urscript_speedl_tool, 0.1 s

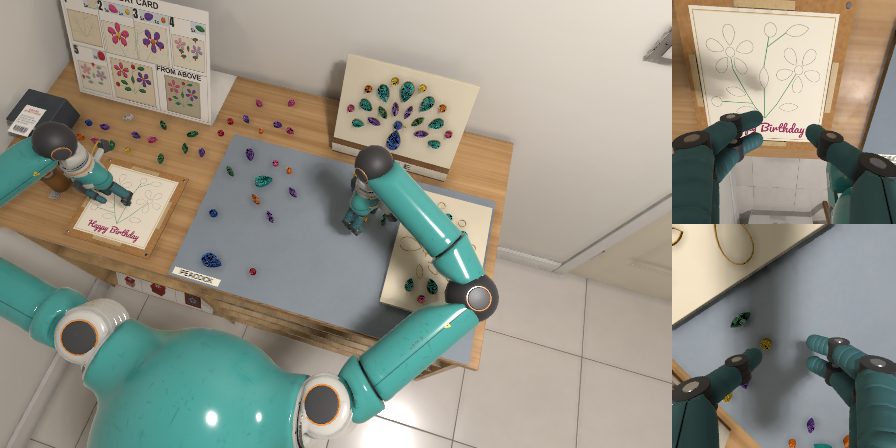R 74 917 418, 0 100 -1, -68 -1 -73, 41, tips 0 -29 146, 12 29 147, -12 29 147. L -516 901 459, 0 100 1, 96 0 -29, 40, tips 0 29 145, 12 -28 147, -12 -28 147. Base. Camera 1812, 1 92 40, 100 -1 0

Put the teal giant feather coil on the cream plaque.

speedl(in_tool([-0.288, -0.019, -0.007, -0.02, -0.02, -1.11]), a=5) # right
rq_move(171) # right
set_thumb([0.000, 0.000, 0.000]) # right
set_index([0.000, 0.000, 0.000]) # right
set_middle([0.000, 0.000, 0.000]) # right
speedl(in_tool([0.000, 0.000, 0.000, 0.00, 0.00, 0.00]), a=5) # left
rq_move(174) # left
set_thumb([0.000, 0.000, 0.000]) # left
set_index([0.000, 0.000, 0.000]) # left
set_middle([0.000, 0.000, 0.000]) # left
set_base([0.000, 0.000, 0.00])
